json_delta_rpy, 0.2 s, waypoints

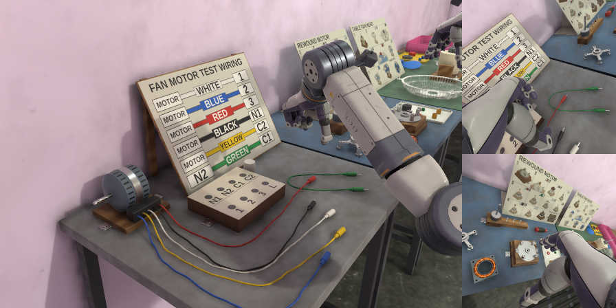R 520 44 1073, 0 0 -100, 100 0 0, 96, tips 15 -12 123, 21 106 124, 4 106 125, -13 107 122, -28 104 102. L 349 531 977, 3 -23 -97, -100 -9 -1, 38, tips 16 -9 118, 16 -80 113, 6 -44 74, -10 -40 66, -21 -39 60. Camera -381 954 1326, 86 -27 -43, -30 -95 0

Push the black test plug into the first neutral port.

{"right": {"position": {"x": 0.0, "y": -0.1, "z": 0.0}}, "left": {"position": {"x": -14.3, "y": 17.3, "z": -49.4}, "rotation": {"roll": -7.6, "pitch": -0.5, "yaw": 3.0}, "grip": 0.26, "thumb": {"thumb_x": 1.0, "thumb_y": -11.0, "thumb_z": -11.0}, "index": {"index_x": 1.0, "index_y": 10.0, "index_z": -5.0}, "middle": {"middle_x": -0.2, "middle_y": 0.2, "middle_z": 0.6}, "ring": {"ring_x": -0.1, "ring_y": 0.3, "ring_z": 0.2}, "little": {"little_x": 0.3, "little_y": 0.0, "little_z": 0.0}}}
